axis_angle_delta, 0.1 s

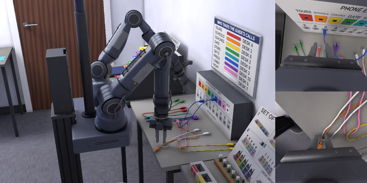R 303 -181 31, -4 -7 -100, 89 -46 0, 24. L 567 136 145, 50 0 -87, 0 -100 0, 28. Base. Camera -92 -1559 938, 18 90 -40, 98 -21 -3

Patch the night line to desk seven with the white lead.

right position: 0.0 0.0 0.3
left position: -0.1 -0.3 0.0; rotation: 0.00 0.06 1.00 0.5
base: 0.0 0.0 0.0
